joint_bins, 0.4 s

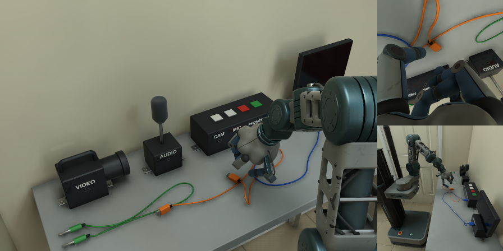R joints -67 92 8 126 -20 19 -43, 540 77 84, 51 11 -85, 74 45 50, 28, tips 0 -49 158, -16 0 129, 0 -2 148, 22 0 97. Torso joints 512. Base. Camera -98 526 785, 72 -34 -60, -44 -90 -2

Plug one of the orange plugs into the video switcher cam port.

143 130 132 126 107 136 176 40 128 128 128 128 128 128 128 128 128 128 128 128 128 128 128 128
